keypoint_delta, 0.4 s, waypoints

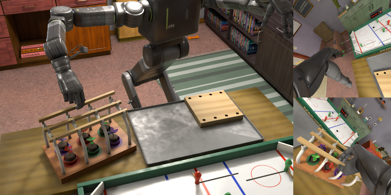R -279 772 1054, 0 100 0, 54 -1 -84, 8, tips 15 34 124, 24 57 125, 6 58 124, -10 42 56, -22 42 51. L 473 552 1205, 0 100 1, -50 0 87, 96, tips 15 12 123, 21 -106 124, 4 -106 125, -13 -107 122, -28 -104 102. Base. Camera 979, -1 58 82, 100 2 0

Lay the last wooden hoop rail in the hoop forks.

R500511500503499492494500506t501510497i499494498m500495498r499500501l500500500 L500500500 B500500500
